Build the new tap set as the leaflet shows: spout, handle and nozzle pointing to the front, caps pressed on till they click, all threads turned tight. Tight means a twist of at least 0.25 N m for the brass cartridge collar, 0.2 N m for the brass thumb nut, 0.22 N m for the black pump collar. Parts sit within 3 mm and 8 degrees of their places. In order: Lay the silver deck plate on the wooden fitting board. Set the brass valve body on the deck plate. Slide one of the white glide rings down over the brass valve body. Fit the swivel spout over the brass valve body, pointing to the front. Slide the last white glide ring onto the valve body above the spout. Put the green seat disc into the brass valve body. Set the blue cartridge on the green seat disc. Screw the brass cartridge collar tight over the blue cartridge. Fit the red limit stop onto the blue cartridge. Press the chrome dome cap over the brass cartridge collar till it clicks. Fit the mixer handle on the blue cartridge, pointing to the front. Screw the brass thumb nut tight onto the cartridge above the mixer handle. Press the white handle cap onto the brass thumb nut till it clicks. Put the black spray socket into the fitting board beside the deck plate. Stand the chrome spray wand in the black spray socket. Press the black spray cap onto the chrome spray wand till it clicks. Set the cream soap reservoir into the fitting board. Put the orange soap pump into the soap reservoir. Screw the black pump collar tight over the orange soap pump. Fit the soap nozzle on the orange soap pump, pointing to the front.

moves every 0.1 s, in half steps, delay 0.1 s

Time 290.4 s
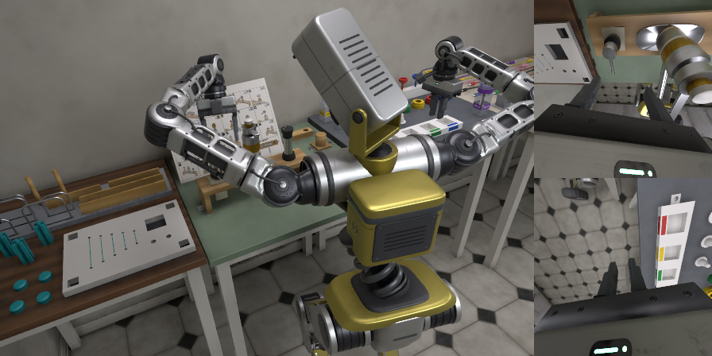C535 R626643528500600500451500587020e670613477 L457631491504596471599500515076e433590439

L561430457532500504500e500482448
L556436460528500505500
L544452470521500503500
L528472480513500501500
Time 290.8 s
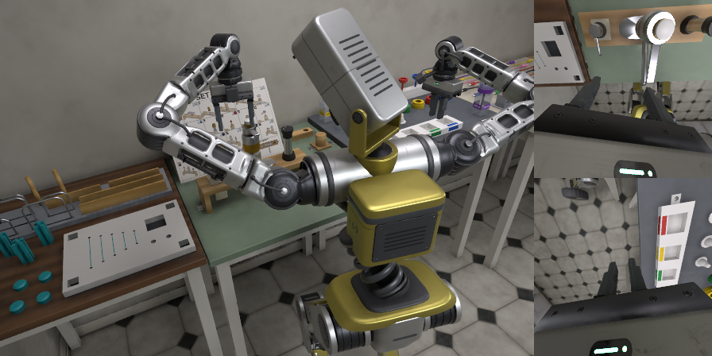C535 R626642528500600500451500587020e670613477 L470616482501600494599500515076e433586428

L512492491
L503502497
hold
L500502500
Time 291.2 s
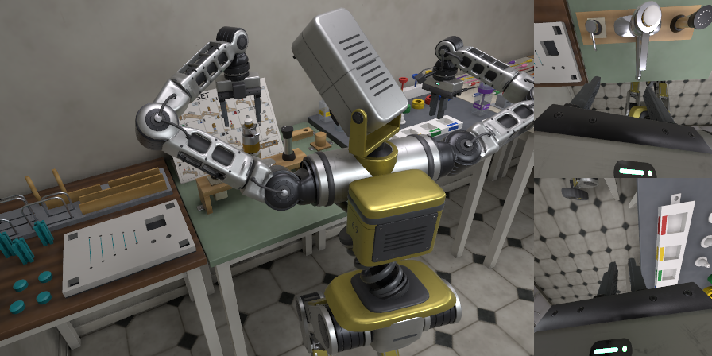C535 R626642528500600500451500587020e670613477 L473612479500600500599500515076e433585426

hold
hold
hold
hold
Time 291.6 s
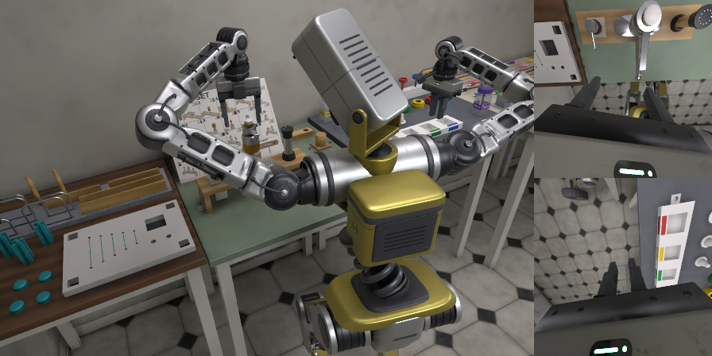C535 R626642528500600500451500587020e670613477 L473613479500600500599500515076e433585426

hold
hold
hold
hold
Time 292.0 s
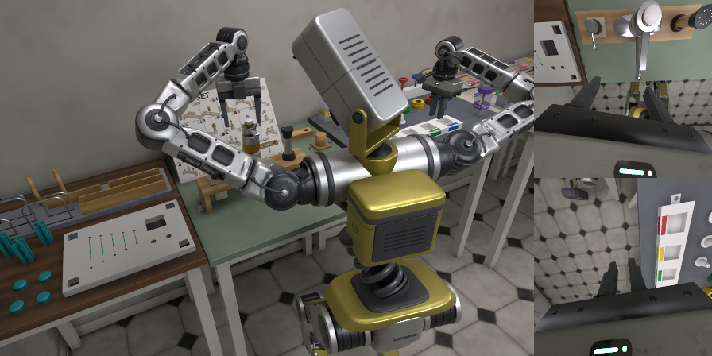C535 R626642528500600500451500587020e670613477 L473613479500600500599500515076e433585426

done
